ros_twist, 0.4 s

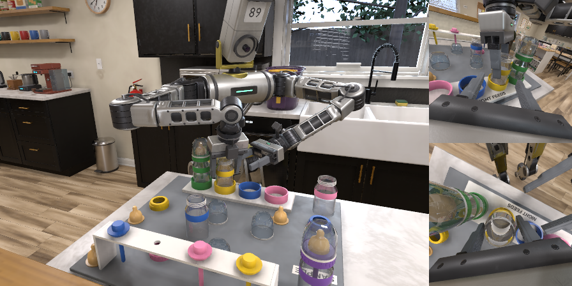R 333 -206 85, -25 4 -97, 14 99 0, 66. L 324 -128 94, 13 -98 -17, -99 -14 0, 68. Base. Camera 1025 -578 450, -85 42 -33, 45 90 -2

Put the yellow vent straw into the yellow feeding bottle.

right_twist: {linear: {x: 0.077, y: -0.026, z: 0.177}, angular: {x: 0.03, y: 0.11, z: -0.59}}
right_gripper: {position: 0.041}
left_twist: {linear: {x: 0.000, y: 0.000, z: 0.000}, angular: {x: 0.00, y: 0.00, z: 0.00}}
left_gripper: {position: 0.068}
cmd_vel: {linear: {x: 0.000, y: 0.000}, angular: {z: 0.000}}
